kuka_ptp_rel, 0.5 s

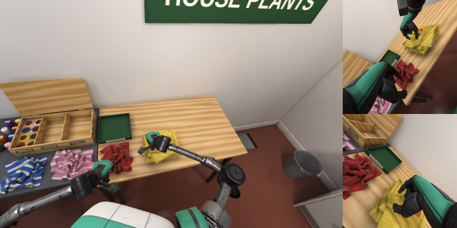R joints 75 58 -67 119 53 -71 49, 522 -151 149, 4 3 -100, 98 21 4, 19, tips 15 23 124, 15 70 126, 6 43 75, -10 40 66, -21 39 60. L joints 77 51 -63 140 57 -87 57, 387 65 189, 1 0 -100, -91 41 -1, 20, tips 15 -22 125, 15 -71 125, 6 -44 74, -10 -40 66, -22 -39 60. Torso joints 233. Base. Camera 86 -74 971, 60 -24 -76, -26 -96 10

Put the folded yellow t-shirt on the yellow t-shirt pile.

R: PTP_REL {A1 1.09, A2 -1.58, A3 -1.78, A4 -0.26, A5 -3.86, A6 -7.31, A7 10.33}
R: GRIP(18.5)
L: PTP_REL {A1 0.02, A2 -0.05, A3 -0.01, A4 0.03, A5 -0.01, A6 -0.06, A7 0.05}
L: GRIP(20.2)
